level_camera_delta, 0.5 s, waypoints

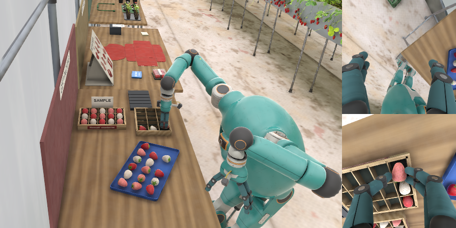R 47 969 1588, 0 100 1, -5 1 -100, 26, tips 0 -23 145, 12 20 147, -12 20 147. L 257 802 876, 0 100 0, -82 0 57, 126, tips 0 75 145, 12 -74 147, -12 -74 147. Camera 1027, 4 50 87, 100 -8 0

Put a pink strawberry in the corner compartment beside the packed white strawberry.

R500507500500500500498t500501500i500500500m500500500 L500500500500500500500
